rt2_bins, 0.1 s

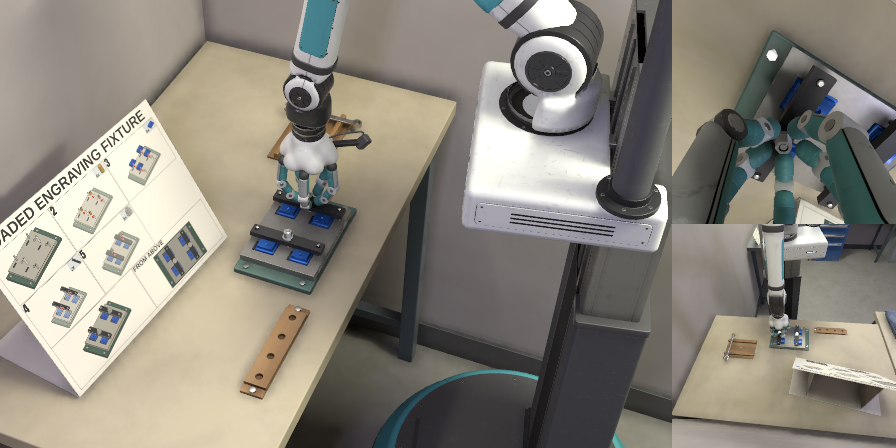R 451 -70 67, 1 0 -100, 58 81 0, 22, tips 0 -19 146, 18 -6 146, 11 15 147, -11 15 146, -18 -6 146. Base. Camera 157 1304 1364, 13 -70 -70, -98 -18 1

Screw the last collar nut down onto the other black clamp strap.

0 128 128 128 128 128 168 219 128 128 128 128 128 128 128 128 128 128 128 128 128 128 128 128 128 128
